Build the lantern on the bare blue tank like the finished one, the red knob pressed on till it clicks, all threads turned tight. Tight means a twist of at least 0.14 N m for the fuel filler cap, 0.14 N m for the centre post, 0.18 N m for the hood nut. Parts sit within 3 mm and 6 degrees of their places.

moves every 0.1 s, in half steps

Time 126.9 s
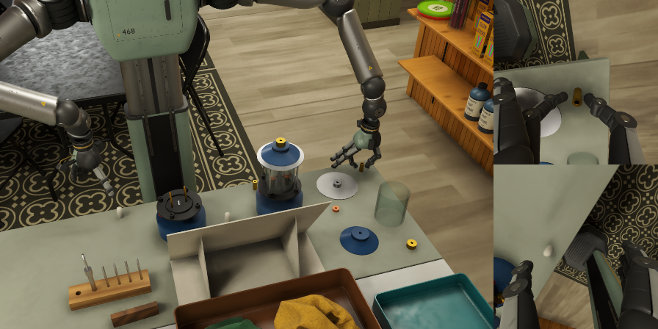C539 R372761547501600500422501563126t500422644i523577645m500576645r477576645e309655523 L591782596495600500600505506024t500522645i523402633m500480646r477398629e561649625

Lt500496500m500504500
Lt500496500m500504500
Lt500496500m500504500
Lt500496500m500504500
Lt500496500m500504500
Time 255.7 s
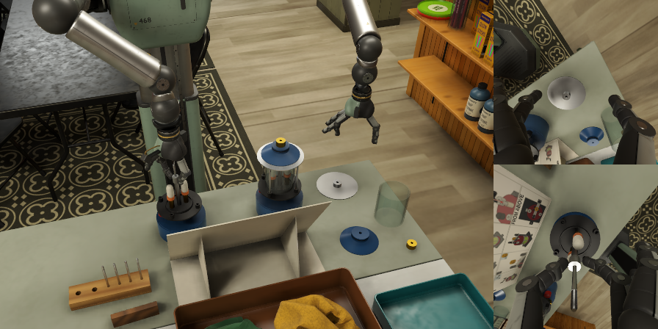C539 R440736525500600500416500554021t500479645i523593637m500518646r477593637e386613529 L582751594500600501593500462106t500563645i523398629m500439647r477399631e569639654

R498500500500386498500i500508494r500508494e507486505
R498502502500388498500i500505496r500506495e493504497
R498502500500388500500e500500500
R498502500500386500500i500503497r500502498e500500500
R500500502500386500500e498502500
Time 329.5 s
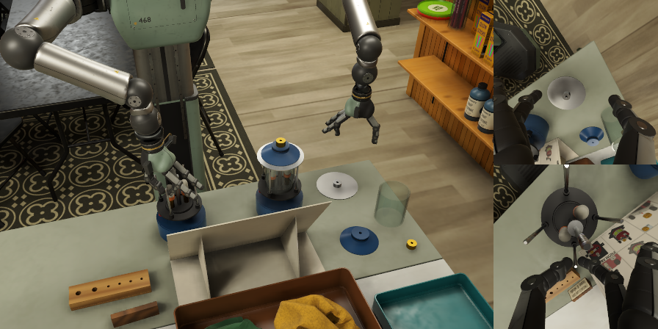C539 R435737513511599497594489468006t500487645i523599633m500510647r477600631e361635524 L582751594500600501593500462106t500563645i523398629m500439647r477399631e569638654

Rt500504501m500495500
Rt500504501m500497500
Rt500501499m500496498r500502498
Rt500502498i500501499m500494497r500499500
Rt500504498i500499500m500491497r500498502
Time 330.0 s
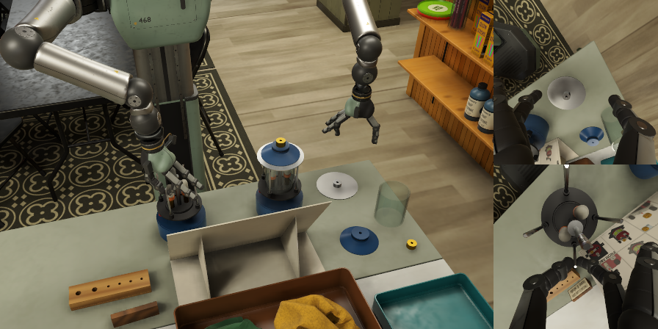C539 R435737513511599497594489468003t500488645i523598633m500508647r477598633e361635524 L582751594500600501593500462106t500563645i523398629m500439647r477399631e569638654

Ri500499501m500492497r500498502
Rm500493498
hold
Ri500500499r500499501
hold
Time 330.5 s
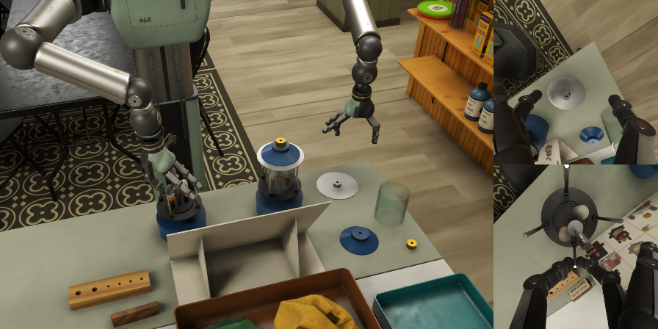C539 R435737513511599497594489468002t500488645i523596635m500508647r477597634e361635524 L582751594500600501592500462106t500563645i523398629m500439647r477399631e569638654

R500502498
R501502496i500496503
R503502496
R503502496
hold
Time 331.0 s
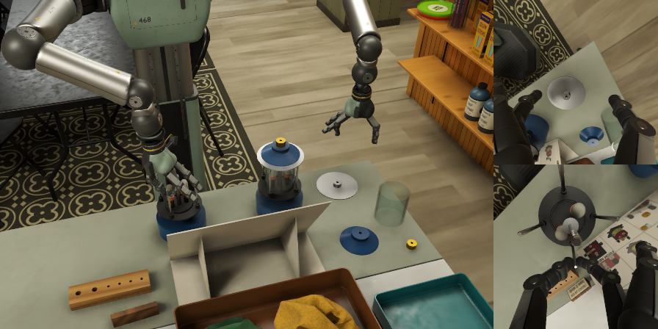C539 R436737511511599497594489467002t500488645i523592638m500508647r477596635e362635524 L582751594500600501593500462106t500563645i523398629m500439647r477399631e569638654

R498502500
hold
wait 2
R498502502500500502500
R500502500
hold
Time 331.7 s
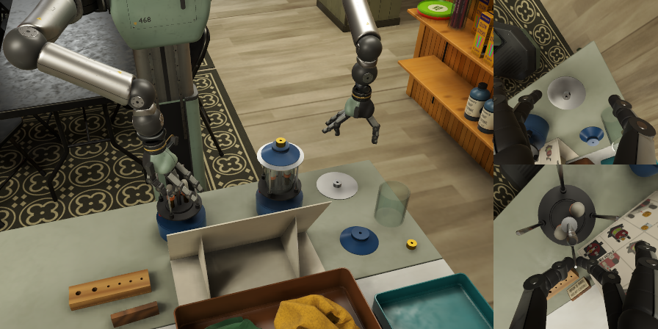C539 R436737511510599497594490468002t500488645i523591638m500508647r477596635e363635524 L582751594500600500593500462106t500563645i523398629m500439647r477399631e569638654

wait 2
Rt500502499m500497499
Rt500499500m500499500
Rm500501500
Rt500499500
Rt500499500m500501500
Rt500498500m500501500
Rt500495500i500501500m500505500
Rt500494500i500506496m500507499r500503497
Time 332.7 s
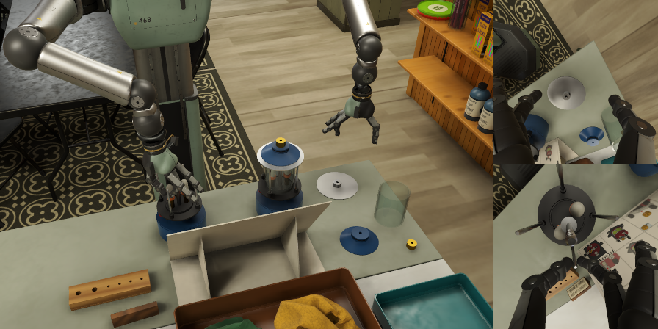C539 R436737511510599497594490468007t500485645i523592638m500510648r477596635e364635524 L582751594500600501593500462106t500563645i523398629m500439647r477399631e569638654

Rt500496500i500508494m500506499r500505496
Rt500499499
Rt500501500i500504496m500501500
Ri500504496r500504496
hold
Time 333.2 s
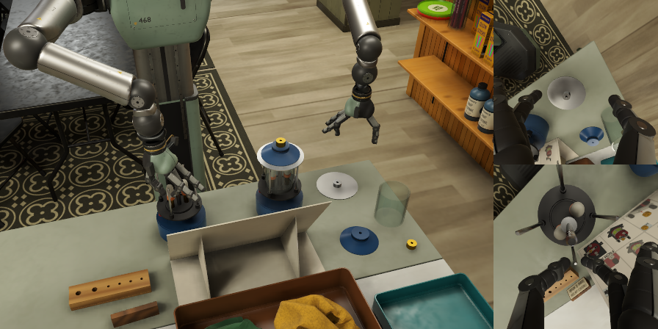C539 R436737511510599497594490468015t500483645i523598634m500516647r477600632e364635524 L582751594500600501593500462106t500563645i523398629m500439647r477399631e569638654

Ri500502498r500503497
Rr500503498
Rr500502498
Rr500504496
Rr500502498
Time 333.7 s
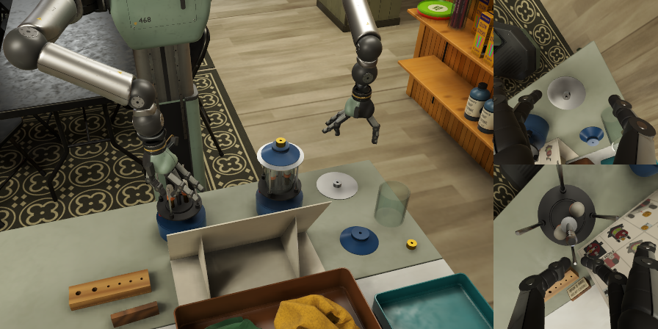C539 R436737511510599497594490468015t500483645i523596635m500516647r477601631e364635524 L582751594500600501593500462106t500563645i523398629m500439647r477399631e569638654

hold
hold
R498492502
R498480502
R494464501
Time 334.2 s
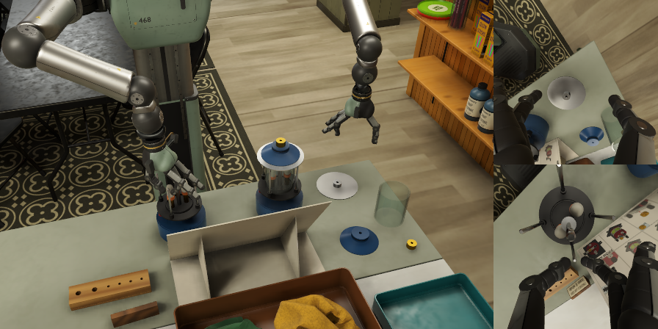C539 R436734511510599497594490468015t500483645i523596635m500516647r477603629e363634524 L582751594500600501593500462106t500563645i523398629m500439647r477399631e569638654

R488454498
R467458492502504502500e477464504
R438474482501506504500e460468507
R410492472501510504500
R390508467501512504500
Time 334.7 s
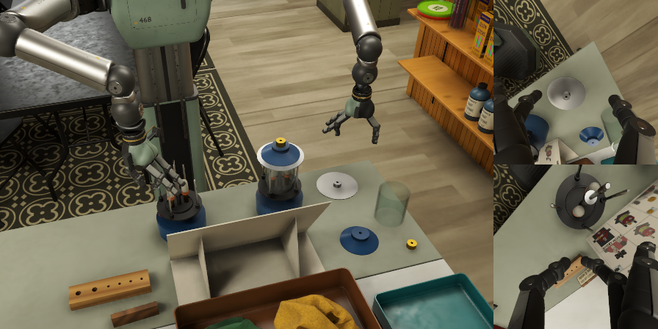C539 R421727507507600497592492462015t500483645i523596635m500516647r477603629e353628526 L582751594500600501593500462106t500563645i523398629m500439647r477399631e569638654

R383518463503512505500
R379526462503512505500
R381530465501514504500e432504524
R382530465501514504500e443502524
R389526464501512504500e449504523
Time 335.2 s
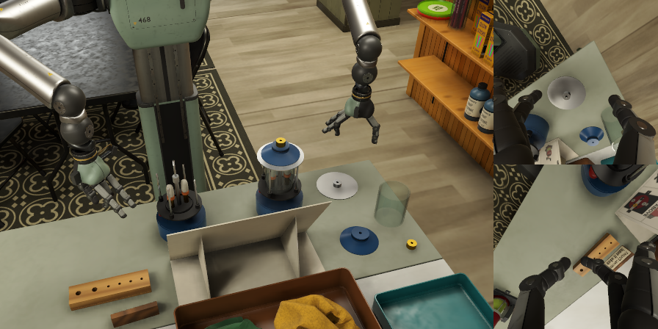C539 R389733497503600499587497451015t500483645i523596635m500516647r477603629e333630532 L582751594500600501593500462106t500563645i523398629m500439647r477399631e569638654

R396526468503510505500e460504519
R419522476501508504500
R444516483499506504500
R467510492500504502500
R482504497
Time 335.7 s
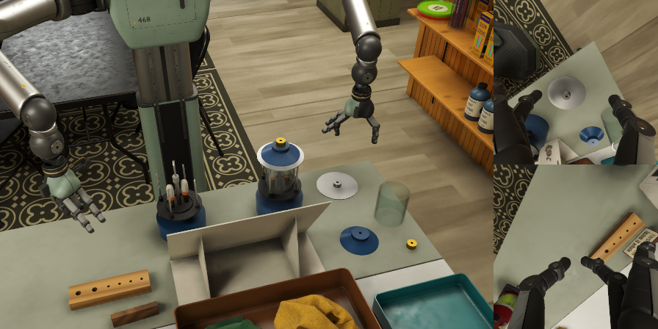C539 R373738492501600500584499446015t500483645i523596635m500516647r477603629e325632536 L582751594500600501593500462106t500563645i523398629m500439647r477399631e569638653

hold
R496502501
R498502502
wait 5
R500502502
hold
hold
hold
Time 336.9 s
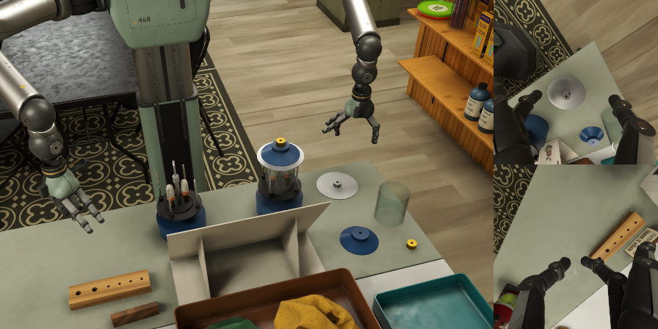C539 R372738491500600500584499446015t500483645i523596635m500516647r477603629e325632536 L582751594500600501593500462106t500563645i523398629m500439647r477399631e569638653

B501503496
B504512484
B508525467
B512537451
B515545441
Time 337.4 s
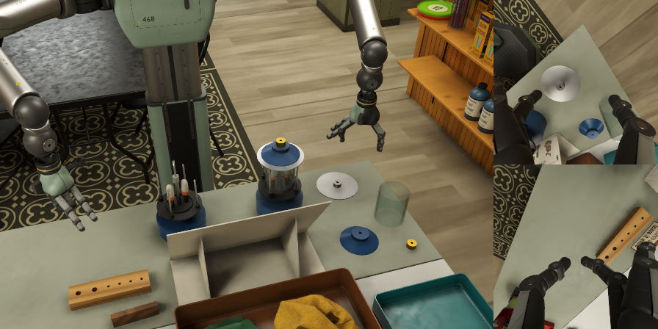C539 R367738496501600500579499439015t500483645i523596635m500516647r477603629e326632544 L586750579501600500589499454106t500563645i523398629m500439647r477399631e579638639

B516550436
B517551434
B516546438
B513538448
B509527463
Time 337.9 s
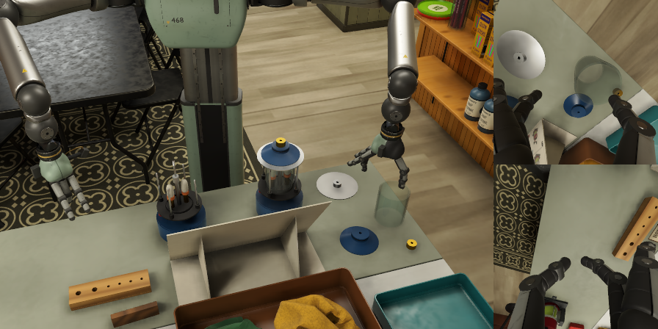C539 R364737508500600500564500423015t500483645i523596635m500516647r477603629e332632566 L595751543500600500577500436106t500563645i523398629m500439647r477399631e600638601

B505515479
hold
hold
hold
hold
